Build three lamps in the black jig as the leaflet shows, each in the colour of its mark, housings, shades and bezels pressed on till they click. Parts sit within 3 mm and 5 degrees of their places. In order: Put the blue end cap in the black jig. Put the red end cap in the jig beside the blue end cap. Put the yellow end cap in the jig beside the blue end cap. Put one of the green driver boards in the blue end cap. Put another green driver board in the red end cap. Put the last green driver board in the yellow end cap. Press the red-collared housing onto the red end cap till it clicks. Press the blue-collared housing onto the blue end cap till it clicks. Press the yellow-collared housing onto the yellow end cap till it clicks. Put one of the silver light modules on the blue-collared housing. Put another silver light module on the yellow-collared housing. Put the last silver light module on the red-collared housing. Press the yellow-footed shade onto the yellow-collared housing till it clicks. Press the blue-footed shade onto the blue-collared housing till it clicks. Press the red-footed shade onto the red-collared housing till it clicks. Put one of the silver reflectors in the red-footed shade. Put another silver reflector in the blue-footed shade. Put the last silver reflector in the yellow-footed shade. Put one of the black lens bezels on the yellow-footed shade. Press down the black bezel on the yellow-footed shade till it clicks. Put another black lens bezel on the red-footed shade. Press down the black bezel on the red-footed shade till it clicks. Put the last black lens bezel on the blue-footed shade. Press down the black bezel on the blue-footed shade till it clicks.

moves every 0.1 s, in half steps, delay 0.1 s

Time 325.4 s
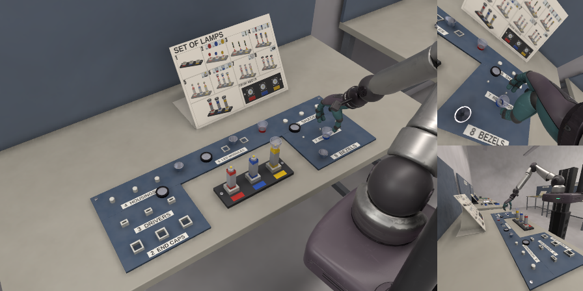C544 R586728501499600499448500585048t515516624i524578625m506578625r490540566l479539560e634609430

hold
hold
hold
R500506500
R500514500
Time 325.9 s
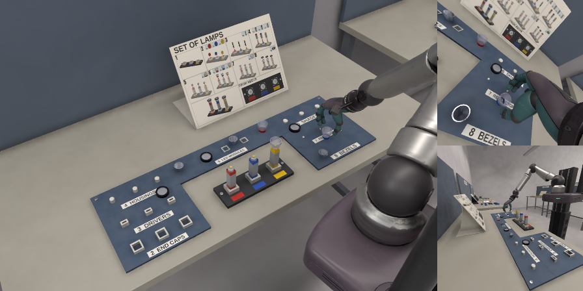C544 R587731502500600500448500585048t515516624i524578625m506578625r490540566l479539560e634611432

R500520500
R500520500t500505500i500495500m500495500
R500516500
Ri500495500
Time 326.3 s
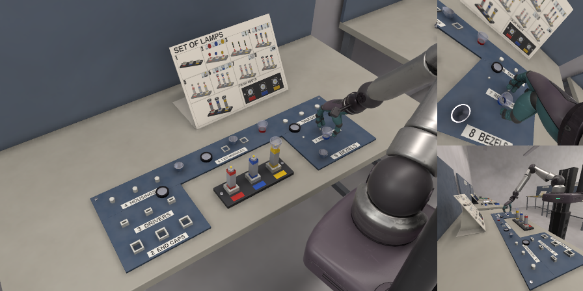C544 R587734502500600500448500585046t515516624i524577625m506577625r490540566l479539560e633613434

R498504498t500504500i500495500m500496500
Ri500495500m500496500
Rt500503500i500495500m500496500
Rt500503500i500495500m500496500
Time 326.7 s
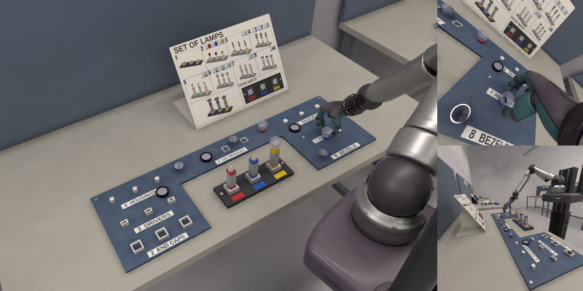C544 R587735502500600500448500585034t515522624i524570625m506571625r490540566l479539560e633614434

R500498498t500503500i500495500m500496500
Rt500499500i500501500m500495500
Rt500506499i500497499m500498499l500500499
Rt502519495i499492497m500494497r500500498l500500498
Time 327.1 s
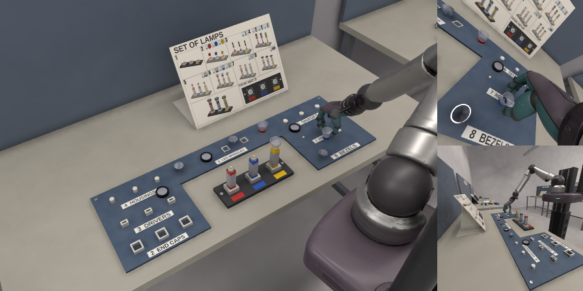C544 R586735502500600500448500585031t515522624i524567626m506568625r490540566l479539560e633613434

R498496498t502521495i499491497m500494497r500500497l501500497
R497480495t502520495i498491498m500492497
R493460493t502520495i498489498m500491497r500500497l501501497
R479432482i498489497r500500497
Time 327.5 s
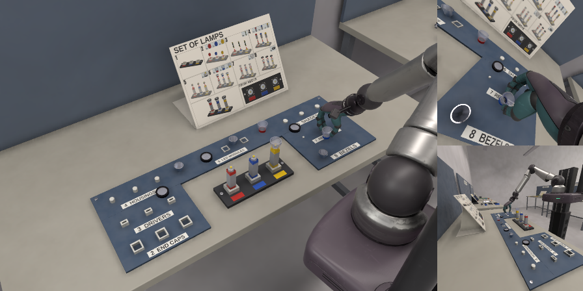C544 R586734502500600500448500585028t515524624i524567625m506568625r490540563l479539557e633613434

R458412471l501500498
R437402453r500500497l500500498
R421404442
R408412434t502521494m500491497r500501497l500500498
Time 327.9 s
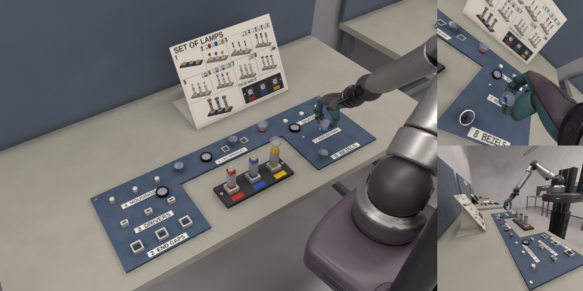C544 R582722499500600500448500585028t515524624i524566625m506567625r491540560l479539555e628603429

R403420429t502524492i498487496m500489496l500501498
R397428426t502527491i498486495m500488495
R394436421t503529490i498485495m499487495r499501498
R390444420l500501499
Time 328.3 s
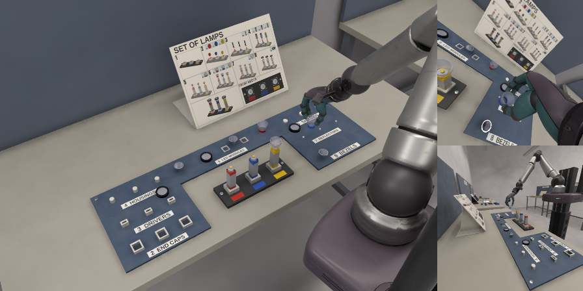C544 R567709488500600500448500585027t515525624i524566625m506567625r491541558l479540552e612587422

R388450418r499501499
R388458418
R390464420r500502499
R393476423
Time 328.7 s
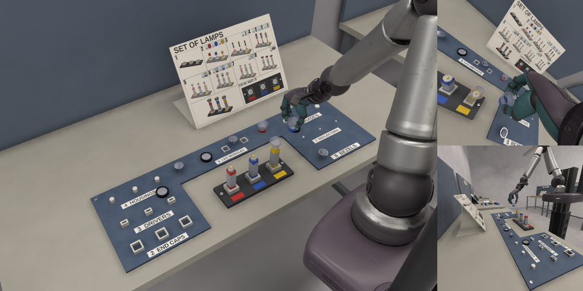C544 R549701476500600500448500585027t515525624i524566625m505567625r490542556l478541551e592576412

R399484426
R402500431500498500500
R406520431e399502464
R417538439e402514481
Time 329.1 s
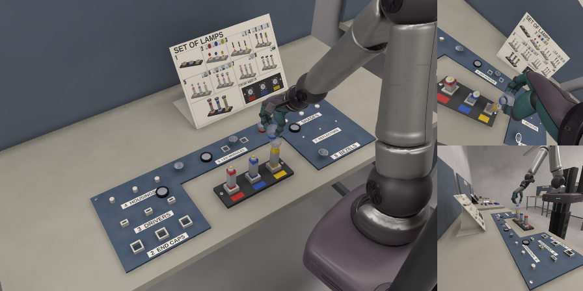C544 R533698464500600500448500585027t515525624i524566625m505567625r490543556l478541551e574573402

R441550455e414522504
R464550472e432524517
R484536485e458518519
R495520493e480510513
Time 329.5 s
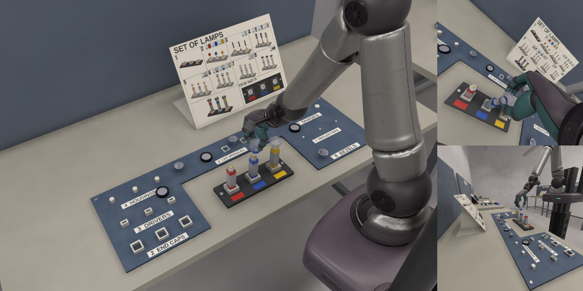C544 R521705456500600500447500585027t515525624i524566625m505567625r490543556l478541551e560575400

Re493504505
hold
hold
hold
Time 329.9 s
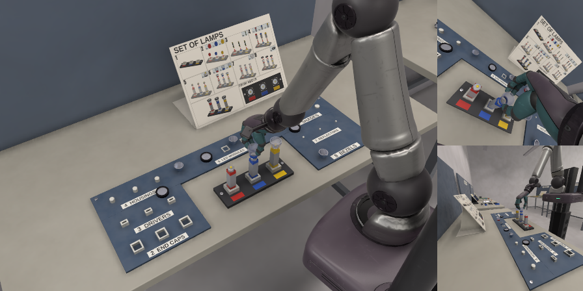C544 R520708456500600500447500585027t515525624i524566625m505567625r490543556l478541551e558576402

hold
R504500501
R504500503
hold
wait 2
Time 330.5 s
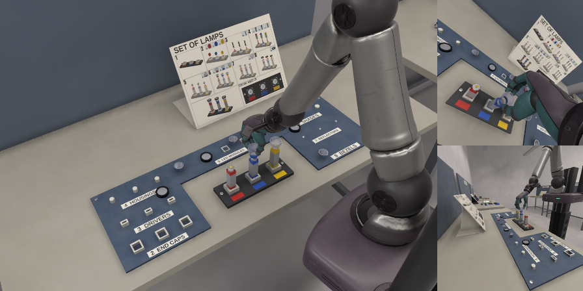C544 R521708456500600500447500585027t515525624i524566625m505567625r490543556l478541551e558577402

R503502496500500502500
R505504495499500504500t504535486i497481493m500484493
R505508495t504536485m500483493
R505510497t505539483i497478492m500481492
R502512498
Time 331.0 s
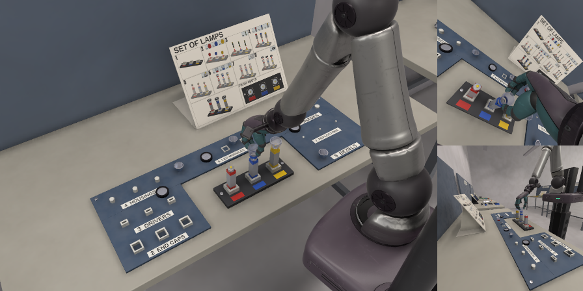C544 R521709456499600500447500585026t515525624i523566625m505567625r490543556l478541551e558577404

R502512498
R502512498
R502512498
R502514498
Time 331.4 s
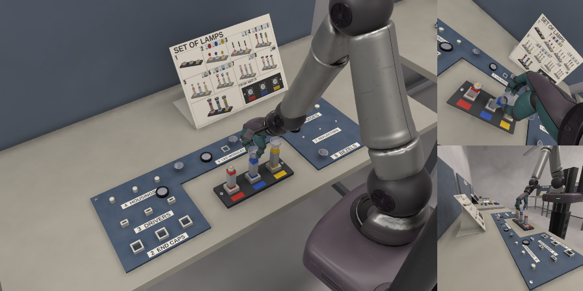C544 R521711456498600500447500585026t515525624i524566625m505567625r490543556l478541551e557578406

R502516498
R502518498
R504520499
hold
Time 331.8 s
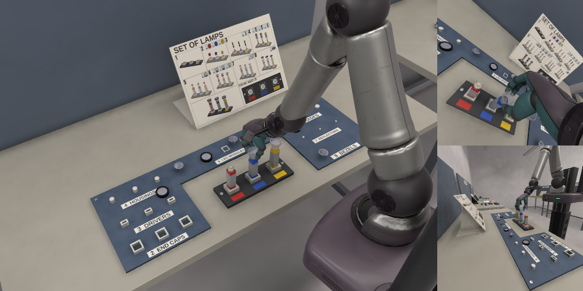C544 R521712456498600500447499585026t515526624i524566625m505567624r490543556l478541551e556579407

hold
R505508497
R505498497
R505498497
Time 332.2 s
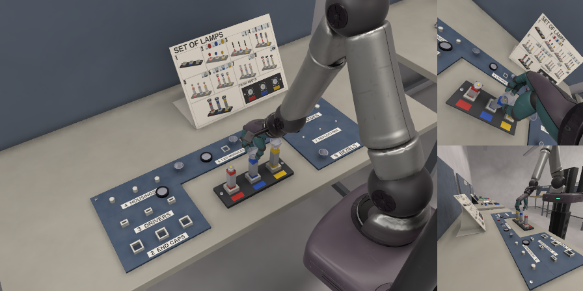C544 R521712456498600500447499585026t515526624i524566625m505567624r490543556l478541551e556579407

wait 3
R502498498
hold
hold
R502500500
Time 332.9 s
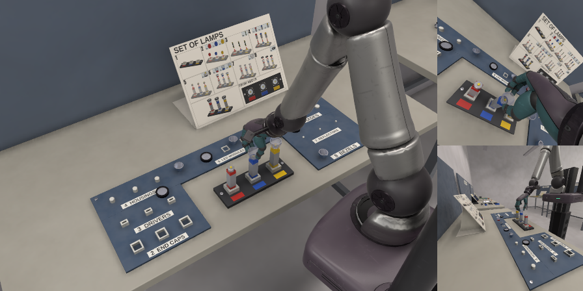C544 R521712456498600500447499585026t515526624i524566625m505567625r490543556l478541551e557579406

Rt504534487i497482494m500483493
Rt501515496i499492498m500493498
Rt500499500i500501500m500501500
Rt500497500i500503500m500503500
Rt500496500i500505500m500505500
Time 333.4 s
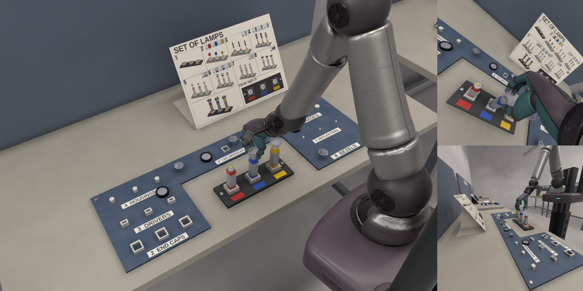C544 R521711456498600500447499585028t514524624i524567625m505568625r490543556l478541551e557579406

Rt500490500i500511500m500511500r500498504l500500502
Rt501491500m501510500r500499504l500499503
Rt501495500i499506500m501505500r500498507l501498506
R502498498
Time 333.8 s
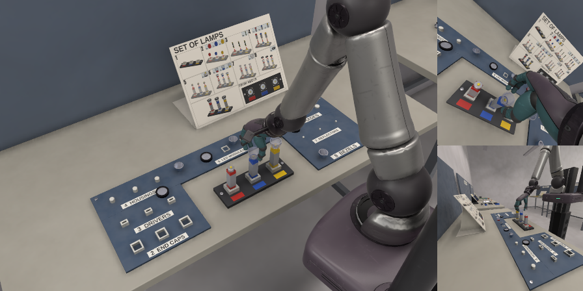C544 R521712456498600500447500585046t514516624i524577625m505578625r490542558l478541553e557579406

R502492498r500500504l500500503
R502482498r500500502l500500502
R504462501t500501500r500500502l500500502
R505444507
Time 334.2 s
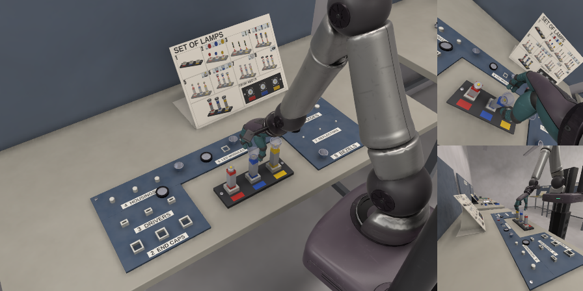C544 R521711456498600500447500585048t515515624i523578625m506578625r490541564l478540558e557578406

R510440536r500500502
R518450574r500499501
R524474608
R529494627
